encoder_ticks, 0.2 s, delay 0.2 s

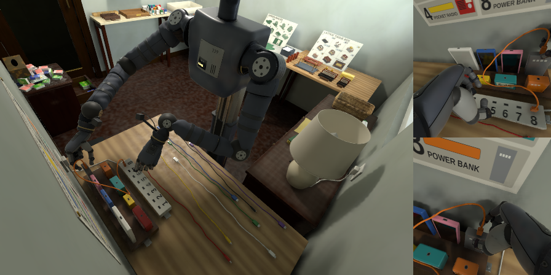R joints 45 31 -59 76 41 -38 53, 659 -123 151, 8 43 -90, 100 -5 6, 16, tips 16 25 124, 16 69 125, 7 44 66, -10 41 59, -21 41 53. L joints 19 13 -51 107 -12 -86 90, 499 22 159, 20 -32 -93, -85 -53 0, 15, tips 17 -26 107, 17 -68 108, 7 -43 74, -10 -40 66, -21 -39 59. Torso joints 886. Base. Camera 708 497 856, -56 -42 -72, -69 71 12
2556,2406,1379,2913,2510,1611,2653,16,16,25,124,16,69,125,7,44,66,-10,41,59,-21,41,53,2268,2197,1473,3268,1913,1073,3075,15,17,-26,107,17,-68,108,7,-43,74,-10,-40,66,-21,-39,59,886,0,0,2048

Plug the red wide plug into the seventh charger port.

2572,2478,1383,3008,2542,1569,2670,25,15,19,124,16,74,126,7,44,74,-10,40,64,-22,40,58,2267,2197,1472,3266,1911,1074,3076,15,17,-26,107,17,-68,108,7,-44,73,-10,-40,66,-21,-39,59,886,0,0,2048
